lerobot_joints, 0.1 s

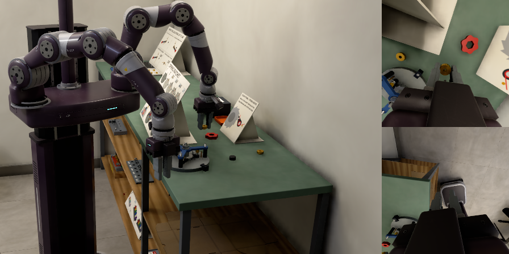R joints -28 52 15 65 0 48 28, 514 51 117, 1 0 -100, -1 -100 0, 21. L joints 66 12 57 90 -22 23 120, 162 496 87, -14 5 -99, 26 97 1, 27. Torso joints 797. Base. Camera 1616 -700 756, -74 58 -34, 60 80 4
{"right_j1.pos": -27.8, "right_j2.pos": 52.2, "right_j3.pos": 15.2, "right_j4.pos": 64.6, "right_j5.pos": -0.2, "right_j6.pos": 47.6, "right_j7.pos": 28.5, "right_grip.pos": 22, "left_j1.pos": 66.0, "left_j2.pos": 12.1, "left_j3.pos": 56.9, "left_j4.pos": 90.3, "left_j5.pos": -22.1, "left_j6.pos": 22.6, "left_j7.pos": 119.9, "left_grip.pos": 29, "t1.pos": 797.1, "forward.pos": 0.0, "left.pos": 0.0, "turn_left.pos": 0.0}

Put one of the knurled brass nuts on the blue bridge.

{"right_j1.pos": -27.8, "right_j2.pos": 52.2, "right_j3.pos": 15.2, "right_j4.pos": 64.7, "right_j5.pos": -0.2, "right_j6.pos": 47.6, "right_j7.pos": 28.5, "right_grip.pos": 22, "left_j1.pos": 55.1, "left_j2.pos": 10.1, "left_j3.pos": 57.2, "left_j4.pos": 90.6, "left_j5.pos": -15.7, "left_j6.pos": 26.4, "left_j7.pos": 134.5, "left_grip.pos": 22, "t1.pos": 797.1, "forward.pos": 0.0, "left.pos": -0.1, "turn_left.pos": 0.0}
